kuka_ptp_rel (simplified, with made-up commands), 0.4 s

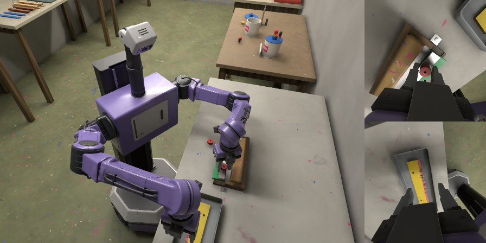R joints 127 24 59 53 81 124 -141, 610 -240 135, 0 0 -100, -87 -50 0, 64. L joints 92 26 111 89 34 146 155, 506 80 54, 0 0 -100, -51 -86 0, 34. Torso joints 550. Base. Camera 822 -431 871, -53 48 -70, 66 75 1

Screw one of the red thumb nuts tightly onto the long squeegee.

L: PTP_REL {A1 1.20, A2 0.32, A3 -1.60, A4 -0.09, A5 2.76, A6 -2.05, A7 -9.82}
L: GRIP(0.0)
